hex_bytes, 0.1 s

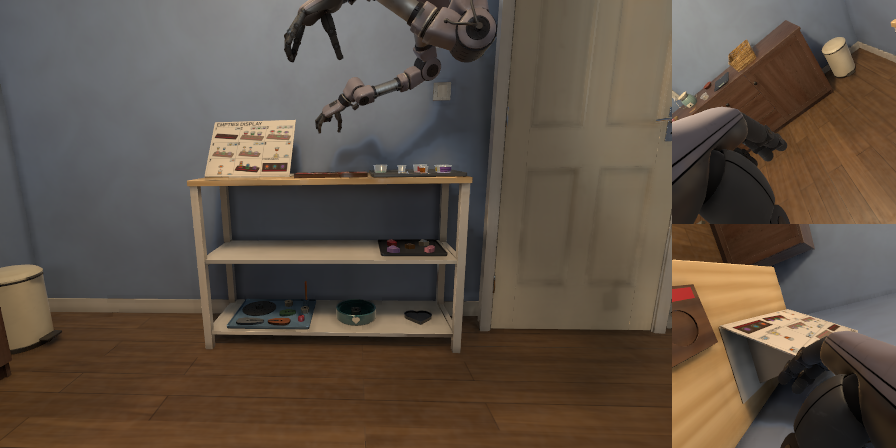R -29 -98 1714, -11 84 53, -98 -1 -18, 77, tips 15 1 125, 25 93 126, 5 93 125, -11 40 66, -27 38 59. L -46 -228 923, 0 100 0, 100 0 -2, 96, tips 15 12 123, 26 -105 124, 5 -106 125, -16 -106 122, -40 -102 103. Base. Camera 913, 0 20 98, 100 2 0

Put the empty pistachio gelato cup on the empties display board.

81479482980B78E74332B800800800800800800800800800800800800800800800800800800800800800000800800800800800800800800800800800800800800800800800800
